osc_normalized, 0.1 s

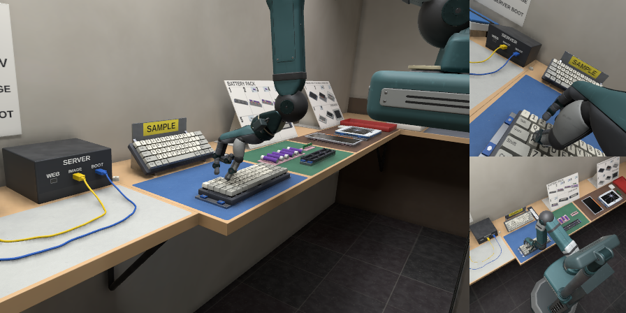R 482 119 881, 15 25 -96, 99 -7 13, 12, tips 15 28 125, 15 65 126, 7 44 74. Camera -23 775 1138, 56 -79 -25, -80 -59 6

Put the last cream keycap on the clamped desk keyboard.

[-0.001, 0.000, 0.000, 0.000, 0.000, 0.000, 0.78, 0.000, 0.000, 0.000, 0.000, 0.000, 0.000, 0.000, 0.000, 0.000]
